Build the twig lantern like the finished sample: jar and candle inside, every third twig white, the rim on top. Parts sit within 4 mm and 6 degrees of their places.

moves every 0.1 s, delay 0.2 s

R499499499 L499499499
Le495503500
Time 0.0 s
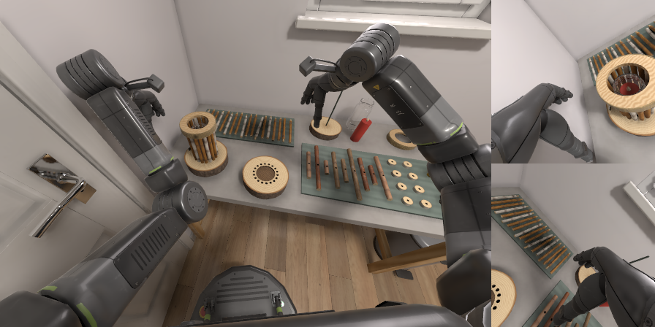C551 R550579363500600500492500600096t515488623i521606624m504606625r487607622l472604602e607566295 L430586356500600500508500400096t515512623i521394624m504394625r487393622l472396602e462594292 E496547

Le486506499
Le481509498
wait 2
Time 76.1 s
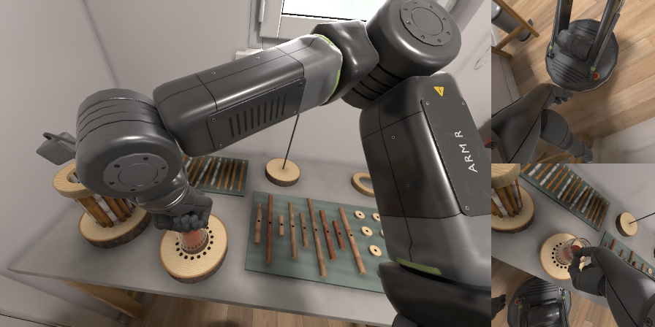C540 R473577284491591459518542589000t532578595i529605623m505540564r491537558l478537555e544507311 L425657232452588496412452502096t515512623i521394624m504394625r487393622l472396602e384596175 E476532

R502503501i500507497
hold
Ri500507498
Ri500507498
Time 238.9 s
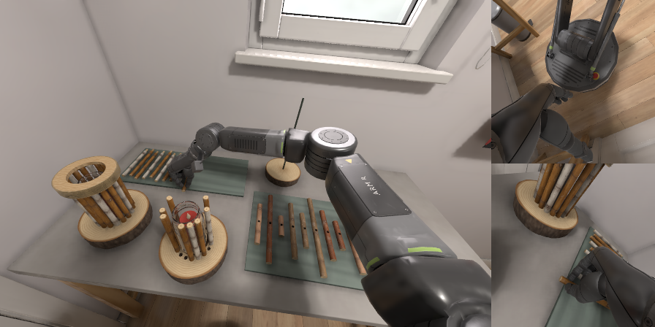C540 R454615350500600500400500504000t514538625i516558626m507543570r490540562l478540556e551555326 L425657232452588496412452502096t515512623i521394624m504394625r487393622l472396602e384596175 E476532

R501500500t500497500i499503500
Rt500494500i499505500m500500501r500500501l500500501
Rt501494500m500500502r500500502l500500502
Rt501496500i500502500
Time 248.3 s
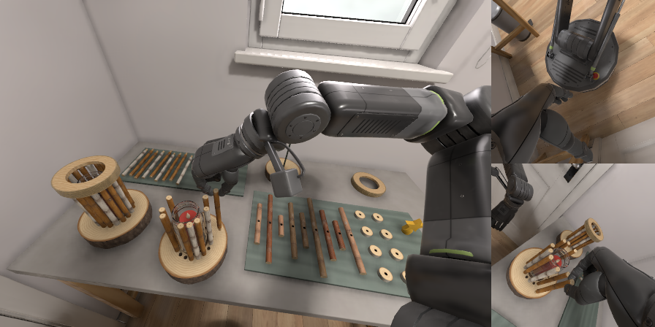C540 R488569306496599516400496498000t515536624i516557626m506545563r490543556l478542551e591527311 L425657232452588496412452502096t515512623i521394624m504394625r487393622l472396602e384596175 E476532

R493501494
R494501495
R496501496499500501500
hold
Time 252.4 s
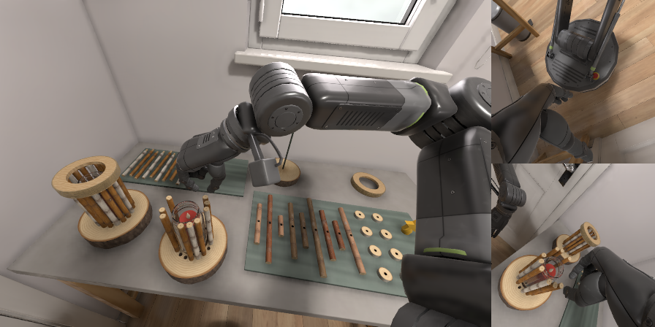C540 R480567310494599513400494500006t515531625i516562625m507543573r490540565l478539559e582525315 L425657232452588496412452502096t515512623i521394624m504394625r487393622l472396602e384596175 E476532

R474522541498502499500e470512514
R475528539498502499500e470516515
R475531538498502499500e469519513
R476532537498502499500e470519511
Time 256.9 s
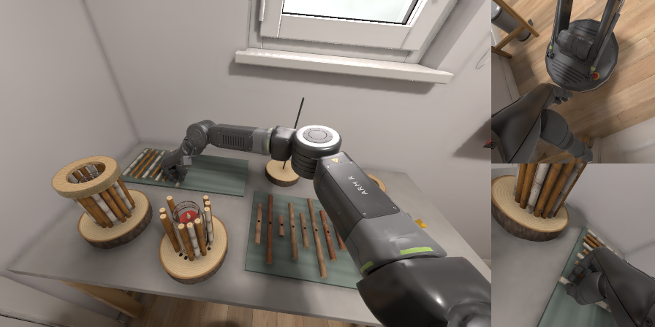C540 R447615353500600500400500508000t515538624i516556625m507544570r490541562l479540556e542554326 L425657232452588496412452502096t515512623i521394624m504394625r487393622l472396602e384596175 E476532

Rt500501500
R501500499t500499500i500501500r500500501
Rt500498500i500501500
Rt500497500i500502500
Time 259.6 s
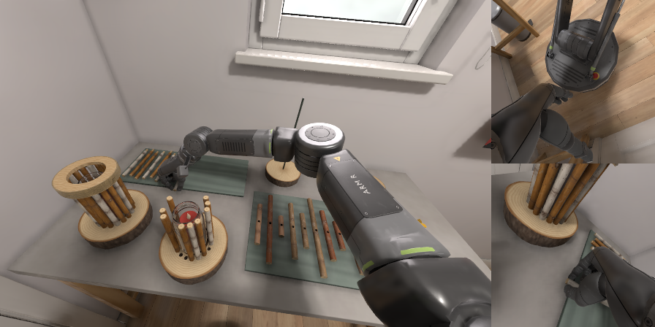C540 R446617348500600500400500508002t515534624i516558626m506543574r490541566l479539560e543553326 L425657232452588496412452502096t515512623i521394624m504394625r487393622l472396602e384596175 E476532

R502492501l500500498
R503486502503499500500i500498500m500500498
R504482504504498500500
R505480505505498500500
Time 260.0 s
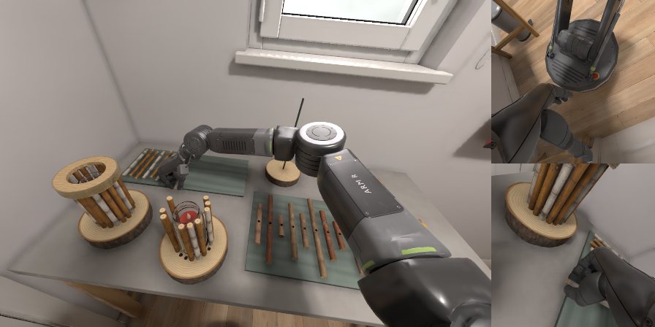C540 R447615349500600501400500507002t515534624i516559625m506544572r490541564l479539558e544552326 L425657232452588496412452502096t515512623i521394624m504394625r487393622l472396602e384596175 E476532

R504480505505498500500t500502499
R504480506506498500500
R504480507507497499500
R505481507507498499500e503486499
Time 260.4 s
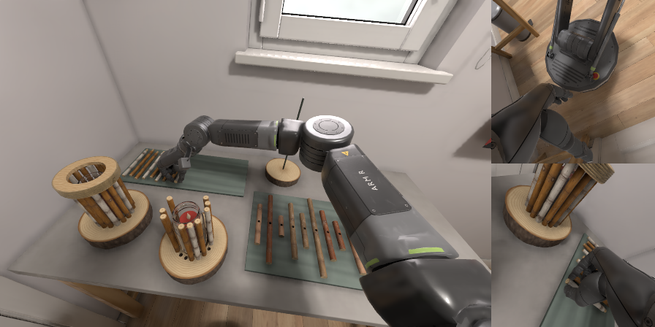C540 R448608351500600508400500504002t515534624i516558626m506544572r490541564l479539558e545549326 L425657232452588496412452502096t515512623i521394624m504394625r487393622l472396602e384596175 E476532

R504482507507498500500e503486499
R504484508507498500500
R503485508508498500500
R503486508509498500500
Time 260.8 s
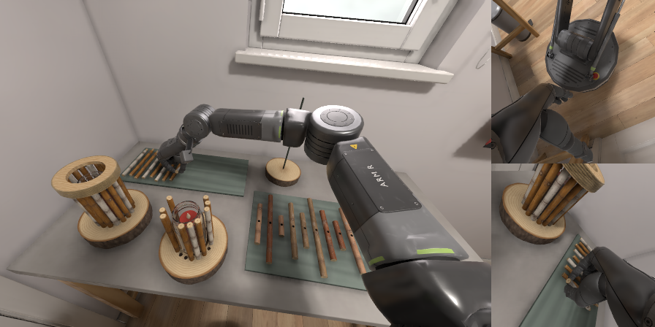C540 R449601354500598517400500501002t515534624i516558626m506544572r490541564l479539558e547543325 L426657232452588496412452502096t515512623i521394624m504394625r487393622l472396602e384595175 E476532

R503486508509498500500
R504487507510498500500
R503488507510499501500
R503489508511499501500
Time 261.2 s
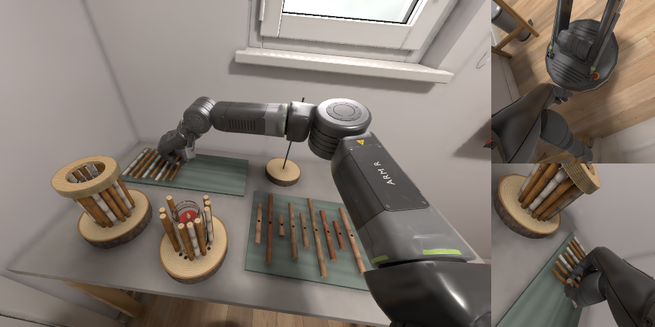C540 R450595358500595531400501498002t515534624i516558626m506544572r490541564l479539558e549539325 L426657232452588496412452502096t515512623i521394624m504394625r487393622l472396602e384595175 E476532

R503490508511499500500
R502490507511498500500
R502492506511498500500
R502493506512499501500e502491498
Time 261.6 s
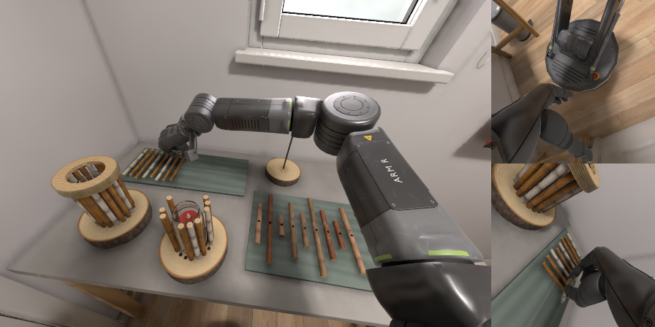C540 R451591362499590543400500497002t515534624i516558626m506544572r490541564l479539558e550537324 L425657232452588496412452502096t515512623i521394624m504394625r487393622l472396602e384595175 E476532

R502493506513499501500e503489497
R503494506514499501500e503492498
R503494506514499501500e503499500
R502496505514499501500e503503501
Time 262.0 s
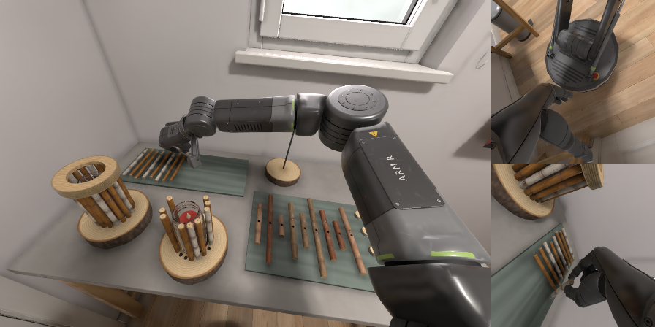C540 R451588366497580560400500495002t515534624i516558626m506544572r490541564l479539558e551533324 L425657232452588496412452502096t515512623i521394624m504394625r487393622l472396602e384596175 E476532

R502496504513499501500e504504501
R502498502509500500500e502504501
R501498501504500500500
hold
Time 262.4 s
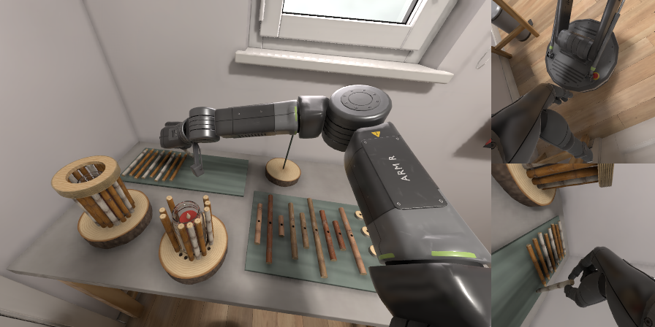C540 R451587368496569572400500494002t515534624i516558626m506544572r490541564l479539558e553534324 L425657232452588496412452502096t515512623i521394624m504394625r487393622l472396602e384596175 E476532

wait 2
Rt501506499i501494498r500500499
R502497499499500500500t502510498i502490497m500500497r500500497l500501498
R504488500495501501500t502511497i502489496
R507478499489502501500i502489496m500500497r500500497l501501498
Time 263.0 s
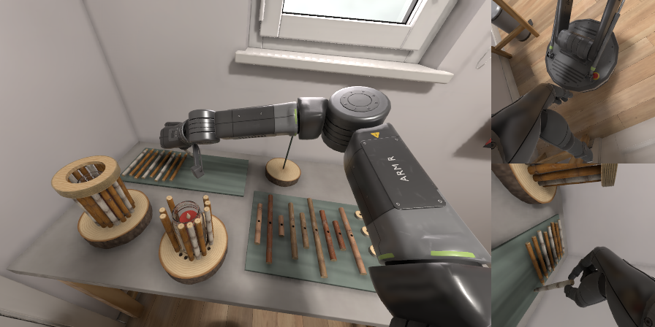C540 R451587368496568573400501494001t515535624i516558625m506544571r490541564l479539558e552534324 L425657232452588496412452502096t515512623i521394624m504394625r487393622l472396602e384596175 E476532

R510471494486502501500t501511497m500500497r500500497l501501498e508479494
R513471486486501501500m500500497l500501498e511481493
R518475478486501501500m500500497r500500497l500500498e517485494
R521482472485501500500m500500497l500500498
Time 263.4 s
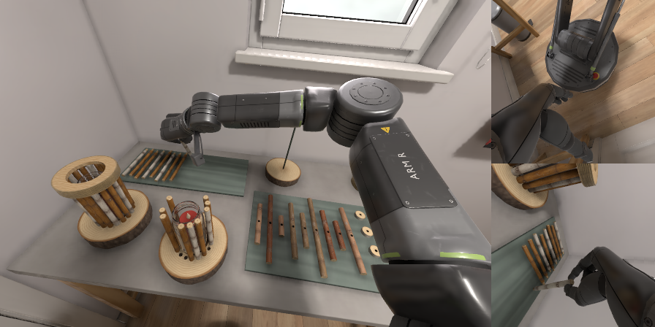C540 R454579366496578562400499496000t516535624i516557625m506544568r490541560l479541555e556527322 L425657232452588496412452502096t515512623i521394624m504394625r487393622l472396602e384596175 E476532

R522482470485502500500
R522484469485502500500m500501498r499501498l500501498
R523485469486502501500
R523487469486502501500e524497494
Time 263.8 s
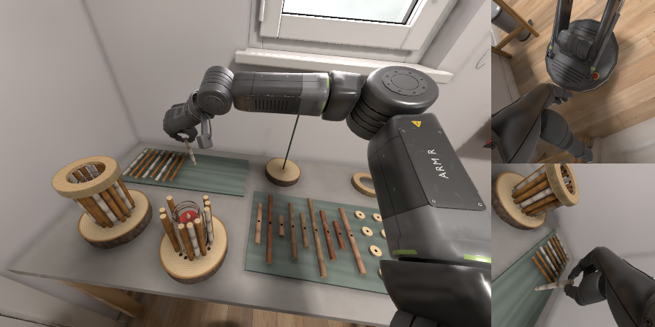C540 R462572355497589546400498498000t516535624i516557625m506544564r491541558l479541552e565524320 L425657232452588496412452502096t515512623i521394624m504394625r487393622l472396602e384596175 E476532

R523489470485502500500m500500499r500502499e522498494
R522491470486502500500e521499494
R521495468488502500500e522499493
R520497464492503501500e523497491
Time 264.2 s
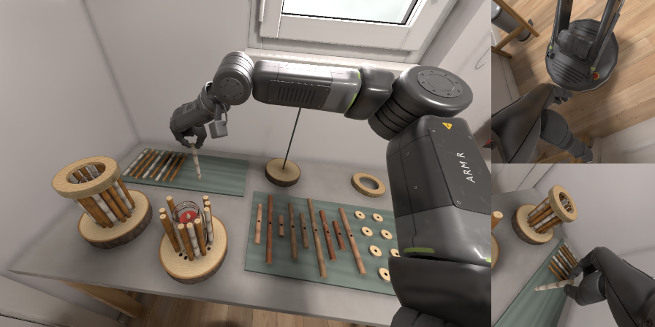C540 R470567342497596527400496501001t516535624i516557625m506545563r490542556l478542551e574523318 L425657232452588496412452502096t515512623i521394624m504394625r487393622l472396602e384596175 E476532

R520501460495504500500e520495490
R518503459498504500500e518493489
R515504463500505500500
R512505471500505500500
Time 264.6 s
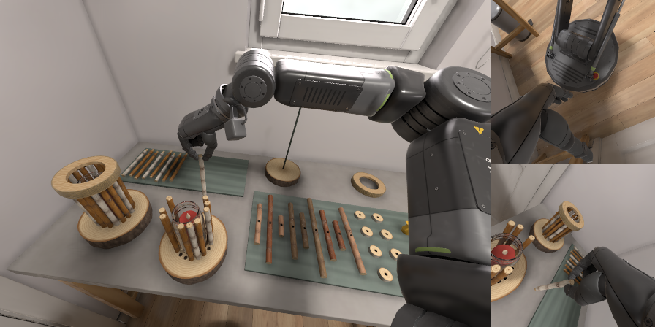C540 R478567327497598518400496506001t515535624i516557625m506545563r490543556l478542551e582522313 L425657232452588496412452502096t515512623i521394624m504394625r487393622l472396602e384596175 E476532

R507502483
hold
hold
hold
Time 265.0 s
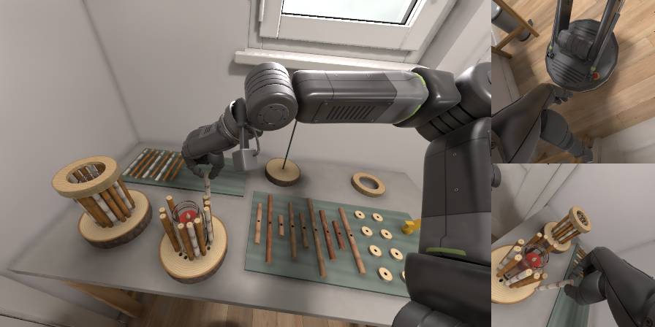C540 R482569318498598518401496511001t515535624i516557625m506545563r490543556l478542551e585520312 L425657232452588496412452502096t515512623i521394624m504394625r487393622l472396602e384596175 E476532

hold
R491499497498500499500
R481499495497500498500
R473500494497500497500
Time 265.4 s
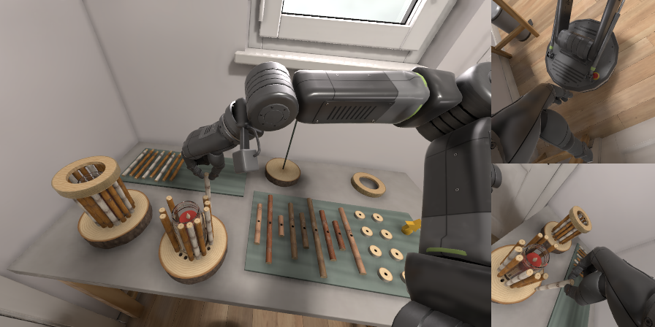C540 R482569318498598518401496511001t515535624i516557625m506545563r490543556l478542551e584520312 L425657232452588496412452502096t515512623i521394624m504394625r487393622l472396602e384596175 E476532

R473502493497500497500
R477503491497500498500
R484503489497500499500e479493502
R493501488
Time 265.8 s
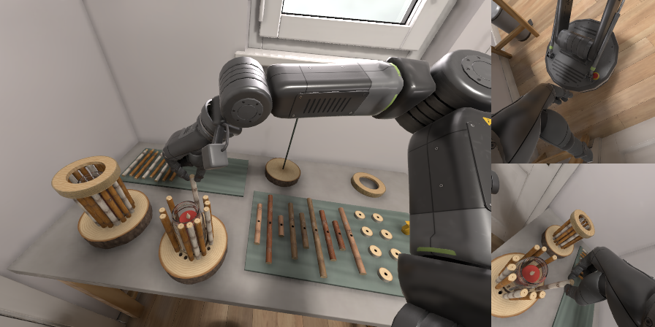C540 R472569315502599513401501511001t515535624i516557625m506545563r490543556l478542551e572517315 L425657232452588496412452502096t515512623i521394624m504394625r487393622l472396602e384596175 E476532

R501500488
R504500492
hold
hold
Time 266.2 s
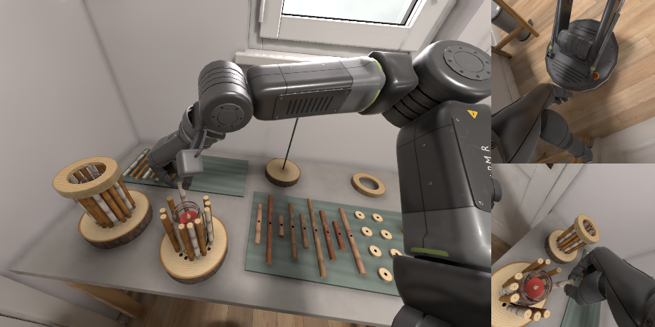C540 R469570311503599511401502511001t515535624i516557625m506545563r490543556l478542551e570515315 L425658232452588496412452502096t515512623i521394624m504394625r487393622l472396602e384596175 E476532

hold
hold
R502500500
R502501500t502511496
R502502500
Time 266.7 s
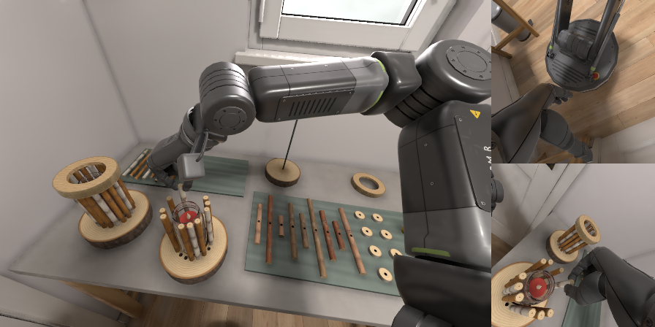C540 R470571310503599511401502511001t515535624i516557625m506545563r490543556l478542551e570515315 L425657232452588496412452502096t515512623i521394624m504394625r487393622l472396602e384596175 E476532

R502502500
R501503500
R501503500
hold
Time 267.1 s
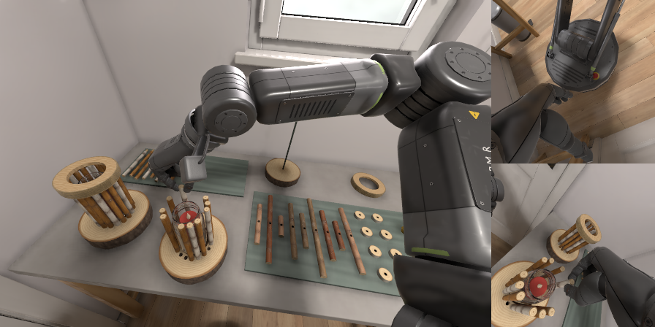C540 R470572310503599511401501511000t516536624i516557625m506545563r490543556l478542551e570516315 L425657232452588496412452502096t515512623i521394624m504394625r487393622l472396602e384596175 E476532

hold
R501498500
R501495500
R499493504
R499493509
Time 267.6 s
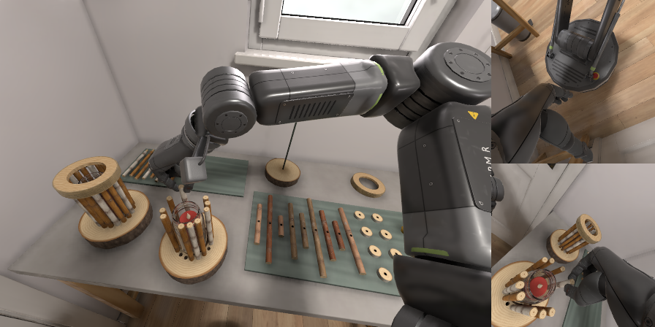C540 R470571310503599511401502511000t516536624i516557625m506545563r490543556l478542551e570516315 L425658232452588496412452502096t515512623i521394624m504394625r487393622l472396602e384596175 E476532

R506496511
R515498510
R523499509e522506496
R525499508e524506495
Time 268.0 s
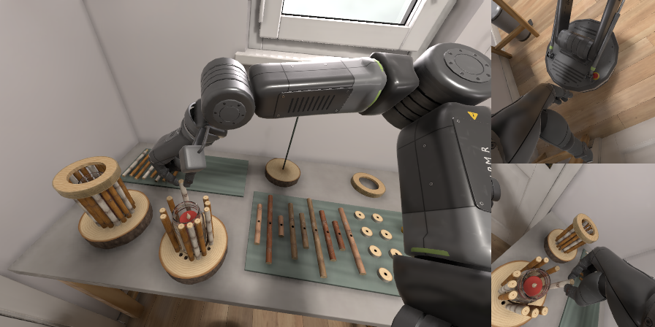C540 R471570314503599511401502511000t516536624i516557625m506545563r490543556l478542551e573517315 L425657232452588496412452502096t515512623i521394624m504394625r487393622l472396602e384596175 E476532

R524499507e522507495
R521499505e519506495
R514500503500500499500
hold
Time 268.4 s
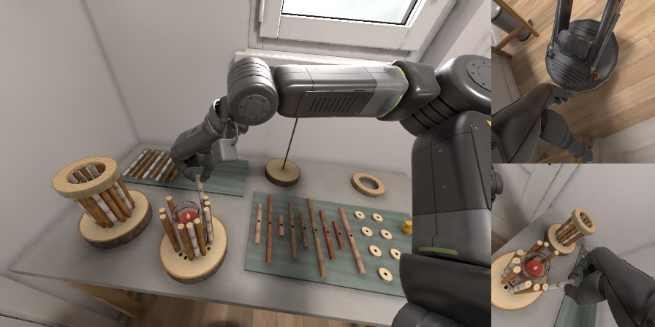C540 R480569317503599511401501511000t516536624i516557625m506545563r490543556l478542551e582520313 L425657232452588496412452502096t515512623i521394624m504394625r487393622l472396602e384596175 E476532

hold
R500499500
hold
R497499500501500501500
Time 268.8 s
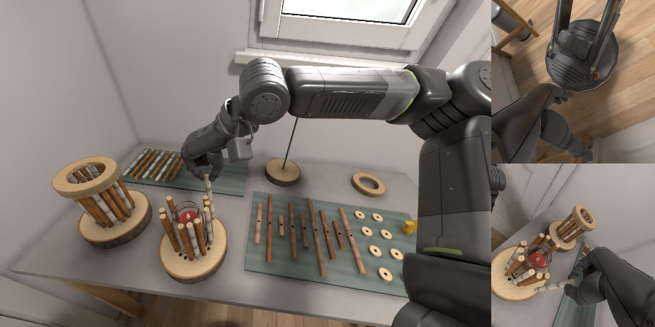C540 R482569317503599511401502511000t516536624i516557625m506545563r490543556l478542551e583520313 L425657232452588496412452502096t515512623i521394624m504394625r487393622l472396602e384596175 E476532

R490499500
R484499499502500502500
R480499498502500502500
R480500496503500502500
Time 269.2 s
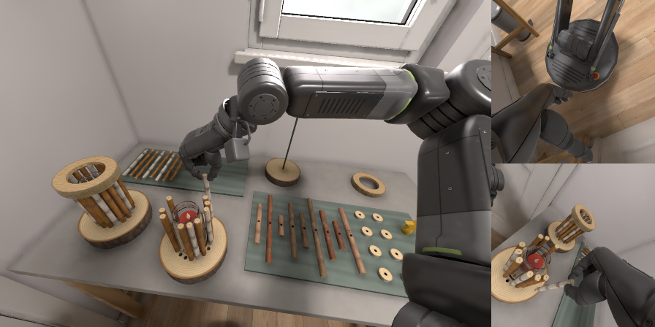C540 R481569318503599512401501511000t516536624i516557625m506545563r490543556l478542551e581520313 L425657232452588496412452502096t515512623i521394624m504394625r487393622l472396602e384596175 E476532

R481500493503500502500
R484501490502500502500
R488501487502500502500
R494501487e494493498
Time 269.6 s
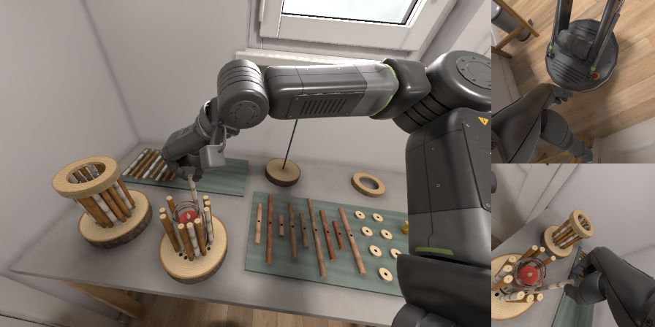C540 R472570316500599516401498511000t516536624i516557625m506545563r490543556l478542551e573517315 L425657232452588496412452502096t515512623i521394624m504394625r487393622l472396602e384596175 E476532

R501500487e499494497
R504500490500500501500e503496497
hold
hold
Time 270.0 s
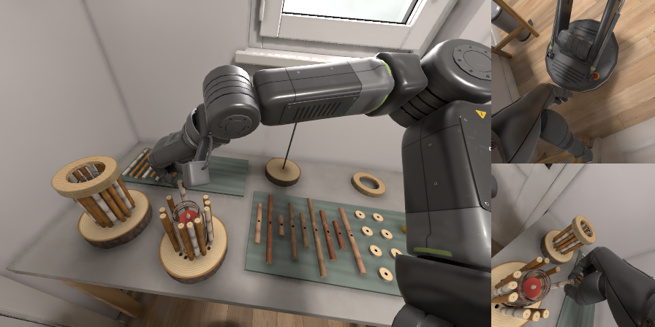C540 R470570311499599517401497511000t516536624i516557625m506545563r490543556l478542551e572515314 L425657232452588496412452502096t515512623i521394624m504394625r487393622l472396602e384596175 E476532

R501499500
hold
hold
hold
R502499500
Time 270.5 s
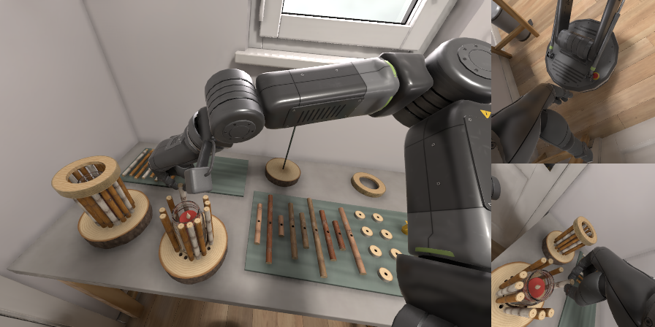C540 R470570310498599517401496511000t516536624i516557625m506545563r490543556l478542551e572515314 L425657232452588496412452502096t515512623i521394624m504394625r487393622l472396602e384596175 E476532

hold
R502500500
R501501499
R501502499
R500503500
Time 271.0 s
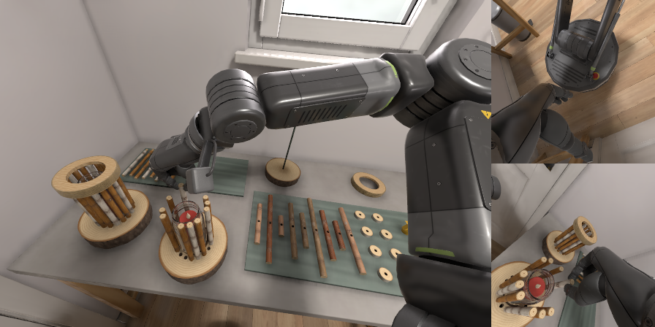C540 R470570310498599517401496511000t516536624i516557625m506545563r490543556l478542551e572515314 L425657232452588496412452502096t515512623i521394624m504394625r487393622l472396602e384596175 E476532

R501503500
R501502500
hold
hold
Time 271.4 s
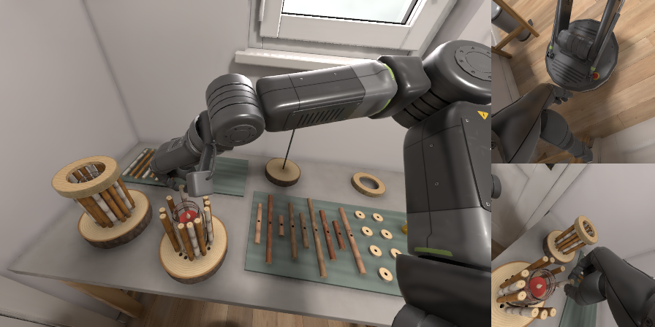C540 R470572310498599517401496511000t516536624i516557625m506545563r490543556l478542551e572515314 L425657232452588496412452502096t515512623i521394624m504394625r487393622l472396602e384596175 E476532

hold
R501502499
R501505499
R501506500
R501504500t501508498i501492498
